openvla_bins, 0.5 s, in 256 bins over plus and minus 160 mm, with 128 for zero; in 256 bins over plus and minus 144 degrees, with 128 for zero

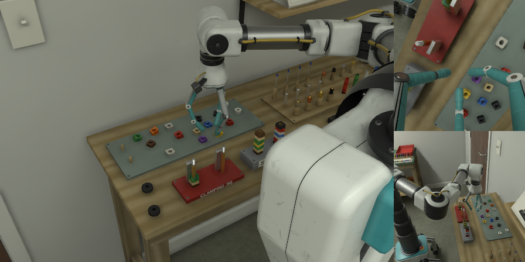R 41 -10 1077, 2 80 60, -52 -51 69, 36, tips 0 -24 199, 21 12 199, -21 12 199. Camera 748, -1 -79 -62

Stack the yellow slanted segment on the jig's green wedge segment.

141 117 177 129 128 129 53 128 128 128 128 128 128 128 128 128
